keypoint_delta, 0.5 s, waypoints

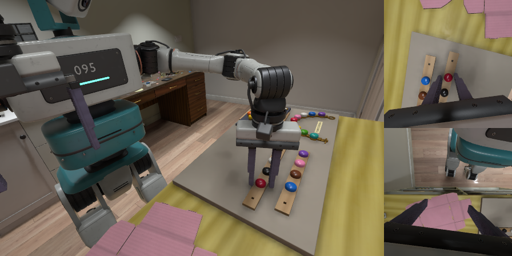R -260 168 250, 0 100 0, 72 0 69, 128. L 146 362 356, 0 100 0, -96 0 27, 38. Base. Camera 1221, -5 47 88, 99 10 0

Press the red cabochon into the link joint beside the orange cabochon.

L500494500536500490463500510 B500500500
